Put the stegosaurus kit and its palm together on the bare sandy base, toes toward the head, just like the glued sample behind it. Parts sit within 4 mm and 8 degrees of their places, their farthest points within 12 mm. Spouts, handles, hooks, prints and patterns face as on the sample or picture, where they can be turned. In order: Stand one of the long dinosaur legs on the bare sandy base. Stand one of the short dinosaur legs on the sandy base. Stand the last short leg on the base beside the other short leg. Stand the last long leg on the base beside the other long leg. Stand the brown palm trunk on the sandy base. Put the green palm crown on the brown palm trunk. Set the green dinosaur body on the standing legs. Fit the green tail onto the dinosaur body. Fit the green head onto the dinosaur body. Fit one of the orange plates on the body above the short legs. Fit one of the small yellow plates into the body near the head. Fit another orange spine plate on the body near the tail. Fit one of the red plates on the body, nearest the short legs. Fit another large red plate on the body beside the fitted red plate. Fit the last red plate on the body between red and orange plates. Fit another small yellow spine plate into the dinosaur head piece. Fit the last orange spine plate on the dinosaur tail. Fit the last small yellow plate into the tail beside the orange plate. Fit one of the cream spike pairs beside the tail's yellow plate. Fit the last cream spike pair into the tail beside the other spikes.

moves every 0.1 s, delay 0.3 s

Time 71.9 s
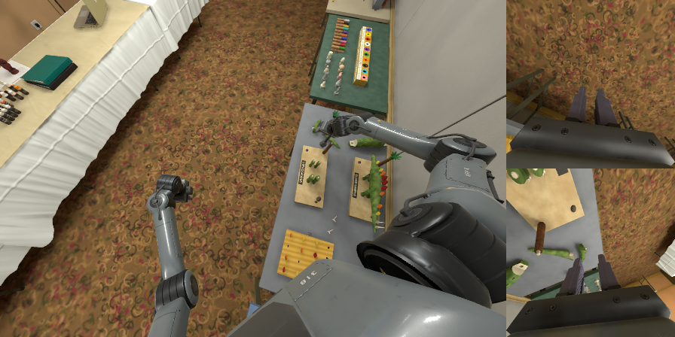C569 R592699385493586550409474532029e629598296 L421709295500600500493500600020e448642212

R472487511505503508500
R474488510505503507500e495506501
R477490509505502506500
R482492507504501505500
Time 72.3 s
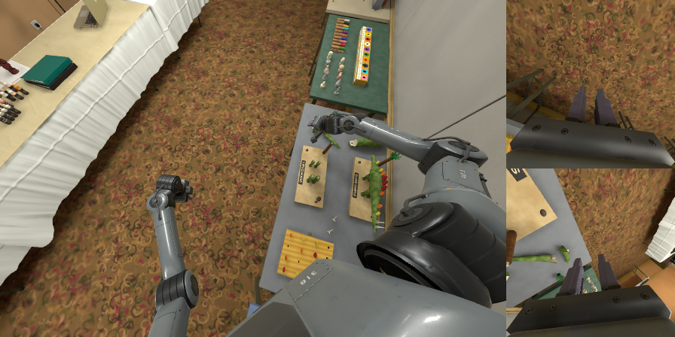C569 R579693391485580558414460533029e628602295 L421709295500600500493500600020e448642212

R488495504502501504500
R493496503501501502500
hold
hold
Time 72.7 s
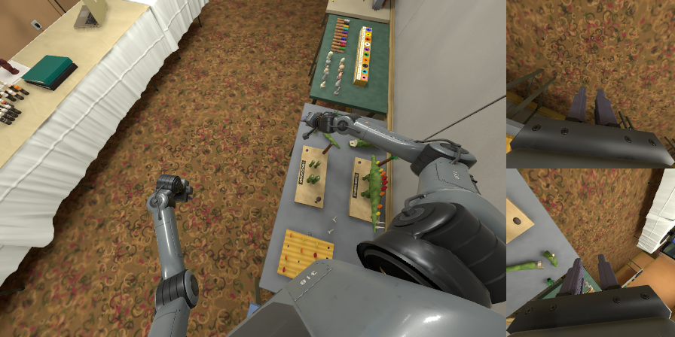C569 R569689394480575564420450533029e626605296 L421709295500600500493500600020e448642212

hold
hold
R500500500
hold
